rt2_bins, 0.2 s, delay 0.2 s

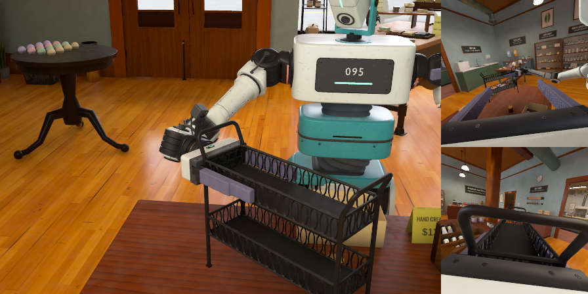R 733 -202 271, 63 77 0, 77 -63 -4, 100. L 376 196 377, 48 -88 -7, -88 -48 1, 128. Camera 1506 -182 635, -92 -13 -36, -13 99 0

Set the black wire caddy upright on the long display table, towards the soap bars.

0 128 128 109 128 128 128 76 128 128 128 128 128 128 0
